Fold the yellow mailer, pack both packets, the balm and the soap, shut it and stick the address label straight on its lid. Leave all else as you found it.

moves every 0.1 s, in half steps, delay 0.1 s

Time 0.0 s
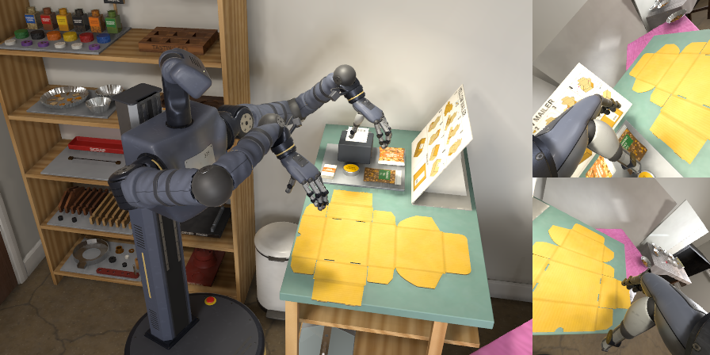C533 R522723583500600500583500444096t515488623i521606624m504606625r487607622l472604602e465675524 L576724664500600500417500556096t515512623i521394624m504394625r487393622l472396602e519727726

hold
R500496500 L500496500
R500488500e500488500 L500486500e500488500
R500474500e500474500 L498474499e500476500
R498462499e500464500 L498464499e500464500
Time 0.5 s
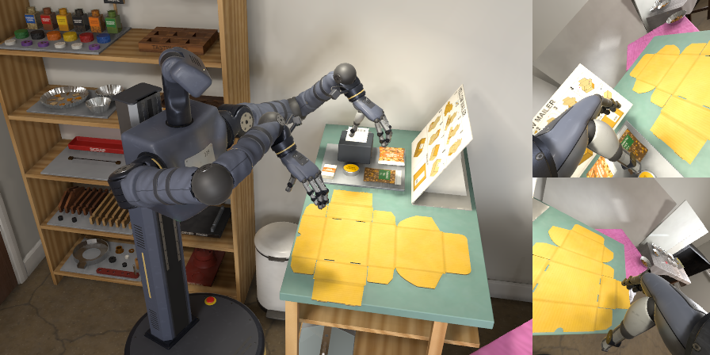C533 R522722583500600500583500444096t515488623i521606624m504606625r487607622l472604602e465674524 L576723664500600500417500556096t515512623i521394624m504394625r487393622l472396602e519726726

R498454499e500458500 L498454499e501454502
R498450499e498454499 L500450500e501450502
R500452500e499456502 L500452500e501452502
R500460500e500460500 L500460500e500460500
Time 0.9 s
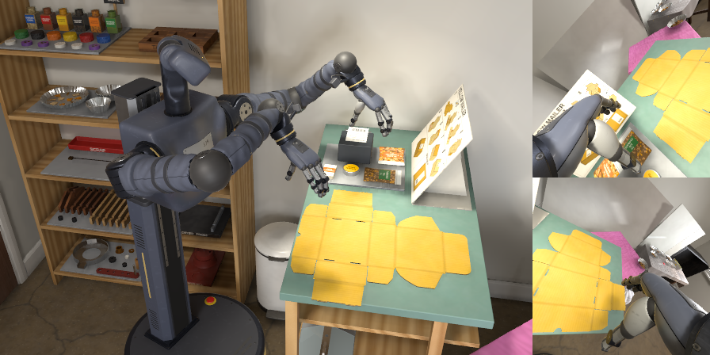C533 R522711583500600500583500444096t515488623i521606624m504606625r487607622l472604602e465665524 L576712664500600500417500556096t515512623i521394624m504394625r487393622l472396602e519716726

R500462500e500460500 L500462500e500462500
R500464500e500462500 L500464500e500464500
R500464500e500464500 L500464500e500464500
R498462499e500464500 L500462500e500462500
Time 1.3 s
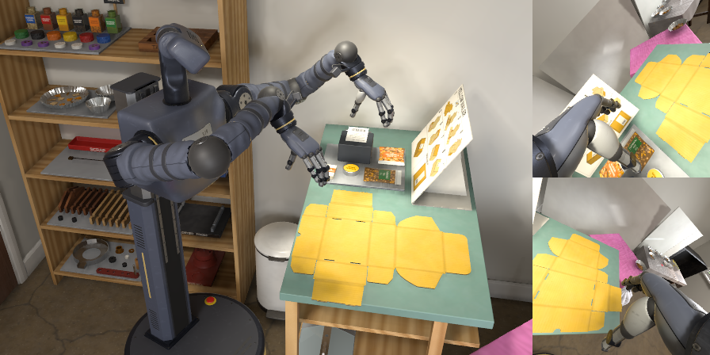C533 R522703583500600500583500444096t515488623i521606624m504606625r487607622l472604602e465657524 L576704664500600500417500556096t515512623i521394624m504394625r487393622l472396602e519708726

R498462499e500462500 L500462500e500462500
R500462500e500462500 L498462499e501462498
R500462500e500462500 L498462499e501464498
R500462500e500462500 L500462500e501464498
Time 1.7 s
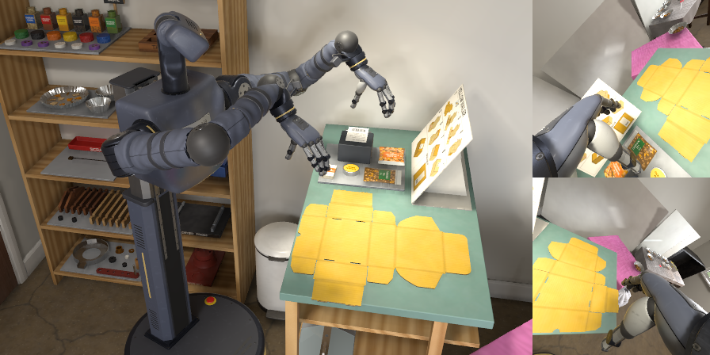C533 R522694583500600500583500444096t515488623i521606624m504606625r487607622l472604602e465648524 L576696664500600500417500556096t515512623i521394624m504394625r487393622l472396602e519699726

R500464500e500462500 L500462500e500462500
R500462500e500462500 L500462500e500462500
R498462499e500462500 L500462500e500462500
R498466499e501464498 L500466500e499468498
